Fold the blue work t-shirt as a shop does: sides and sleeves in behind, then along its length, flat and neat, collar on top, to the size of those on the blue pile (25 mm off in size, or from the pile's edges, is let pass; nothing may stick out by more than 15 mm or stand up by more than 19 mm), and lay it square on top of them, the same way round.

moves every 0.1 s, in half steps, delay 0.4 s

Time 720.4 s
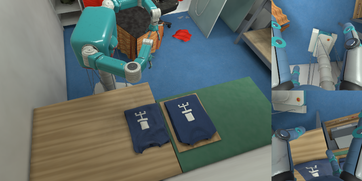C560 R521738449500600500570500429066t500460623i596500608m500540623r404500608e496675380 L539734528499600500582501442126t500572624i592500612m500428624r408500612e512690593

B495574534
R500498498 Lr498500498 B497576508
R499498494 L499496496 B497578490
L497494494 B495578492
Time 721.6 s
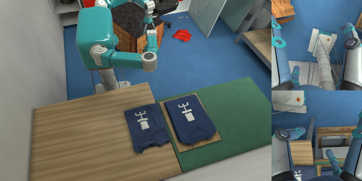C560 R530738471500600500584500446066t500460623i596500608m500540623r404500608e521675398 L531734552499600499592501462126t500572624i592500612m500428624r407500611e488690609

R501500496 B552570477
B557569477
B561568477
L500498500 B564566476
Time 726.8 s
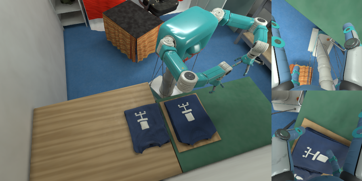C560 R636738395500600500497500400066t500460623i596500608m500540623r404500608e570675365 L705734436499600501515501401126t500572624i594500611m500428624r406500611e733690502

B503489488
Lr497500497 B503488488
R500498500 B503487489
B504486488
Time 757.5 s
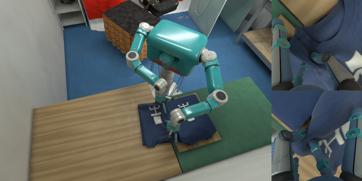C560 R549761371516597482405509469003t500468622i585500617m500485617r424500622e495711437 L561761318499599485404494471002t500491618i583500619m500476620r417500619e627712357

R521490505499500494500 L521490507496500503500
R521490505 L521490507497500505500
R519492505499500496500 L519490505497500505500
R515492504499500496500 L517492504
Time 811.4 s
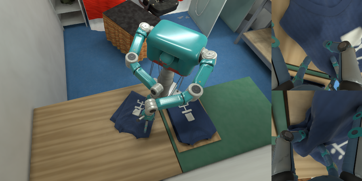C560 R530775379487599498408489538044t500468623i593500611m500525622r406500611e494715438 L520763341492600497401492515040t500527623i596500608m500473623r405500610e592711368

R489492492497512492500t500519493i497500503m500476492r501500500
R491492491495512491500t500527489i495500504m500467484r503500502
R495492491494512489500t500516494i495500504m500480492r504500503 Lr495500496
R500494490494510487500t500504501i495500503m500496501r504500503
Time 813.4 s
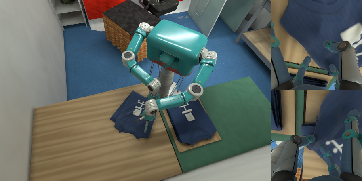C560 R535766376508599490408511538018t500485623i580500620m500517623r409500612e488713440 L521761341493600501402493519040t500527623i596500608m500473623r396500600e592710368

Ri519500482
Ri516500484 Lr509500509
Ri518500482 L506518499r509500509
Ri516500483 L502512498r511500510
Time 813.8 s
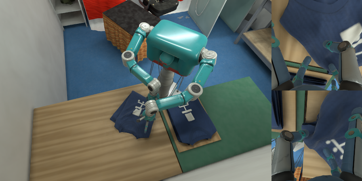C560 R535765377508599491408511537049t500468623i587500616m500531623r404500609e488713440 L521761341494600502402494518040t500527623i596500608m500473623r396500600e591710368

Ri516500483 L496504499r512500511
Ri516500483 L486494498r512500510
Ri515500483 L477484495488506502500r510500508
Ri512500485 L475476494490500503500r507500505
Ri509500488 L477476493492494503500r505500503
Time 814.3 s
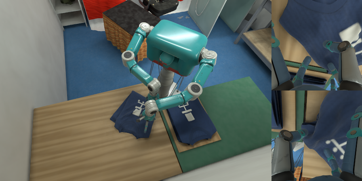C560 R535766377508599491408511537052t500467623i591500613m500533623r404500609e488713440 L521760341494600503402494518040t500527623i596500608m500473623r398500603e590709369

Ri505500492 L480474491494488503500r502500500
Ri496500504 L483476492496484503500r493500495
Ri493500508 L487480492498482502500r489500492
Ri493500507 L491484491498484502500
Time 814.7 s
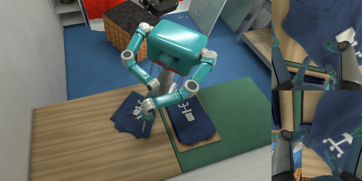C560 R533763376507599488409512539052t500467623i602500603m500533623r404500609e486712441 L516757340494600500402494519040t500527623i596500608m500473623r412500615e585707373

L495490495498488500500r495500496
L500494498500492500500r497500497
L500496500r497500497
hold
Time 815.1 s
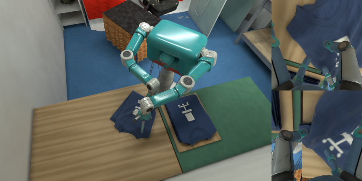C560 R533763376508599487409512540052t500467623i600500605m500533623r404500609e486712441 L513753338493600497401493508040t500527623i596500608m500473623r412500615e578704379

hold
hold
R503498504t500505500m500496500 Lt500495500m500505500
R503498508 L502496500
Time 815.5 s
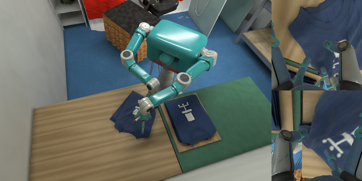C560 R533763376508599487409512540052t500467623i596500608m500533623r404500609e486712441 L512752337493600497400493501040t500527623i596500608m500473623r406500610e574703383

R502496516500498502500t500505500m500496500 Lt500495500m500505500
R503496522501496504500t500505500m500496500 L502496500t500495500m500505500
R504498528499496506500t500505500m500496500 L504496499t500495500m500505500e509500491
R503498532499496506500t500505500m500496500 L504496497t500495500m500505500e509500493
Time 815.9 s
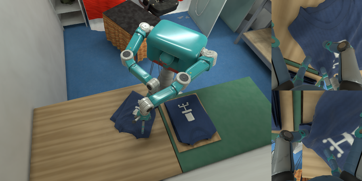C560 R533763376508599487409512540048t500469623i596500608m500531623r404500609e486712441 L512752337493600497400493501035t500524623i596500608m500475623r404500608e573703383

R501496536499494506500t500505500m500496500 L503496495t500495500m500505500e502502500
R498496541497494509500t500505500m500496500 L502494498500498502500t500495500m500505500e502500500
R492496544498494510500t500505500m500496500 L504494497t500495500m500505500e507498495
R488496542498494510500t500505500m500496500 L506496497t500495500m500505500e509500493
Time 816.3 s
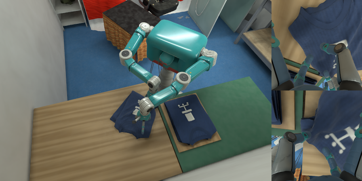C560 R533763381504599487408509538037t500476623i596500608m500526623r404500609e483712442 L513752337493600496400493501023t500518623i596500608m500481623r404500608e573702383

R476500542501494506500t500505500m500496500 L506500497t500495500m500506500e511504490
R463496538500496502500t500505500m500496500 L504496497500500502500t500495500m500506500e514504486
R453496535500498502500t500505500m500496500 L504496499500498502500t500495500m500506500
R446496528500498502500t500505500m500496500 L506496499t500495500m500506500
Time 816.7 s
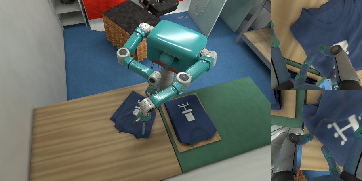C560 R532763389498599485406504533027t500482623i596500608m500522623r404500609e479711444 L513751336492600496400492500012t500512623i596500608m500486623r404500608e574702383

R440500519502496500500t500505500m500496500 L504500501t500498499m500503499
R440498507t500505500m500495500 L504498499500498502500t500490494i498500502m500515491r502500502
R447496498500498500500t500505500m500495500 Lt500479485i496500504m500529476r504500504
R454496489500496500500t500505500m500495500 L505496503500500502500t500476482i495500504m500533471r505500504
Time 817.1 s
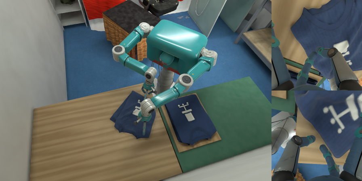C560 R521763398496599485405501530015t500489623i596500608m500517623r404500609e467710452 L514751335491600497400491499000t500505624i596500608m500493624r404500608e577703380

R451498485t500504500m500495500 L503496506500500502500t500483489i495500504m500525482r505500504
R449500481500498502500m500495500 L505498503501500504500t500491494i495500504m500515490r505500504
R448500479500496502500m500495500 L507500505501502504500t500499498i495500504m500505497r505500504
R446500478m500495500 L509500509503504504500t500500499i494500504m500503498r506500504
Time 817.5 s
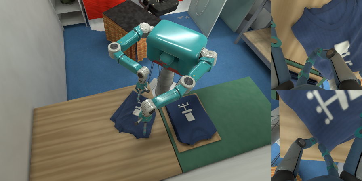C560 R510763398497599485404501528005t500494623i596500608m500513623r404500609e462710457 L514751335490599497400490499000t500503622i594500610m500495623r406500610e579703377

R444500478500496500500t500501499m500495499 L510502511503502506500i496500503r504500503
R446502478t500509494i499500501m500487492r501500501 L510502511501502506500i499500501r501500500
R448502475500498502500t500514491i496500504m500481487r505500504 L512504512501502504500
R448502475500496502500t500506497i495500504m500492495 L512502514501502504500i503500498r498500498
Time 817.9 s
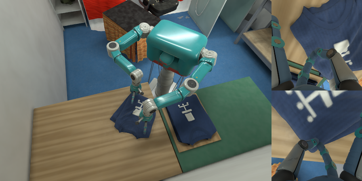C560 R499764393497599485403501526000t500496624i596500608m500508624r404500609e459710460 L515752336488599497401488500000t500504622i588500615m500495623r412500615e584704373

R452504477t500503498i495500504m500496497r505500504 L513504518503502504500i504500497r500500499
R454504479500498500500i495500504r505500504 L515506518503502506500
R460506476t500503498i495500504m500496497r505500504 L515506520501504506500
R465508469i495500504r505500503 L515508520501504504500r499500500
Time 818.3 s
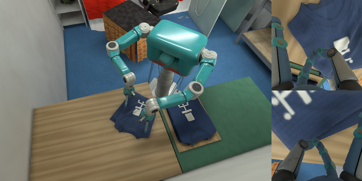C560 R486764388497599485403500524000t500497623i595500610m500506623r406500611e458710462 L517753338484599498401484501000t500505623i587500616m500494623r415500617e591706369

R472510462i497500502r503500502 L515506520503502504500
R478512459i499500500 L515506520503502504500
R484512458t500502498 L515506520501502504500
R486510462498500502500i500500499 L513506518501502504500
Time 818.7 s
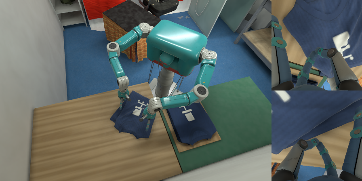C560 R477767382497599486402500522000t500497623i589500615m500507623r412500615e459711460 L520754342481598499402481503000t500505622i590500614m500494623r415500616e598709364

R489508467i500500501m500496498 L511504517
R492508471 L510502515
R494506477i500500501 L508502511500500502500
R497502482i502500499 L505500507
